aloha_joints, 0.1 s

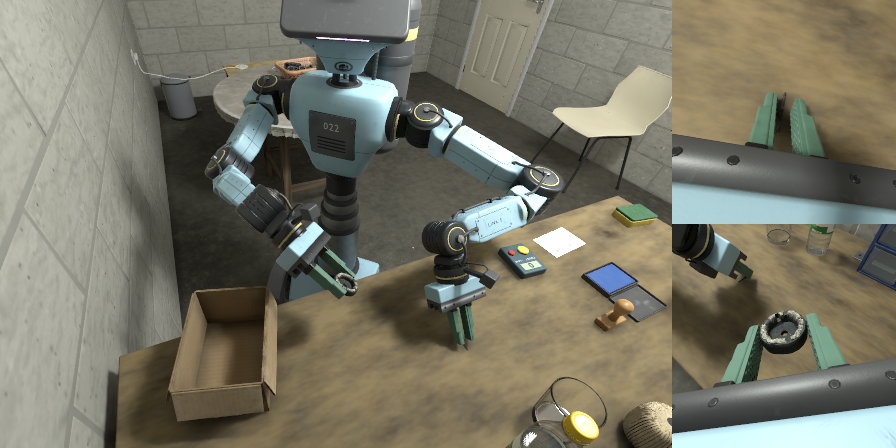R joints 72 -4 -56 61 -95 56 -50, 543 204 142, 12 87 -49, 97 1 25, 45. L joints 65 70 -70 112 43 -87 -93, 481 453 22, 43 44 -79, 71 -71 0, 16. Torso joints 165. Camera 935 324 648, -71 -25 -66, -37 93 4
[1.126, 1.228, -1.223, 1.962, 0.744, -1.518, -1.622, 0.15, 1.253, -0.070, -0.972, 1.072, -1.650, 0.977, -0.869, 0.41, 0.165]

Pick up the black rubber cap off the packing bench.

[1.115, 1.226, -1.228, 1.959, 0.734, -1.507, -1.615, 0.15, 1.253, -0.070, -0.972, 1.072, -1.650, 0.977, -0.868, 0.38, 0.165]
